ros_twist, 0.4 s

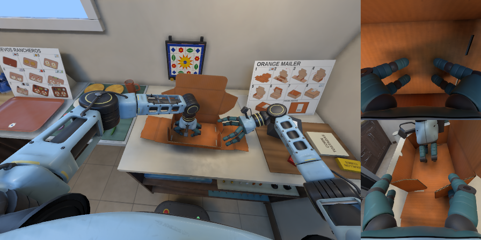R 476 -152 75, -19 85 -49, 97 8 -24, 110, tips 19 -64 131, 19 62 132, -19 68 130, -19 -64 131. L 488 23 -1, 0 0 -100, 3 100 0, 40, tips 19 28 113, 19 -28 113, -19 -28 113, -19 28 113. Base. Head 8 52. Camera 124 9 579, 61 9 -79, 14 -99 0

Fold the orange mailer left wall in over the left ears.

right_twist: {linear: {x: 0.004, y: 0.007, z: -0.023}, angular: {x: 0.02, y: -0.37, z: -0.06}}
right_gripper: {position: 0.110}
right_thumb: {thumb_x: 0.000, thumb_y: 0.006, thumb_z: 0.000}
right_index: {index_x: 0.000, index_y: -0.001, index_z: -0.003}
right_middle: {middle_x: 0.000, middle_y: -0.009, middle_z: 0.001}
right_ring: {ring_x: 0.000, ring_y: 0.007, ring_z: 0.000}
left_twist: {linear: {x: 0.000, y: 0.000, z: 0.000}, angular: {x: 0.00, y: 0.00, z: 0.00}}
left_gripper: {position: 0.046}
left_thumb: {thumb_x: 0.000, thumb_y: 0.000, thumb_z: 0.000}
left_index: {index_x: 0.000, index_y: 0.000, index_z: 0.000}
left_middle: {middle_x: 0.000, middle_y: 0.000, middle_z: 0.000}
left_ring: {ring_x: 0.000, ring_y: 0.000, ring_z: 0.000}
cmd_vel: {linear: {x: 0.000, y: 0.000}, angular: {z: 0.000}}
head: {pan: 0.00, tilt: 0.00}
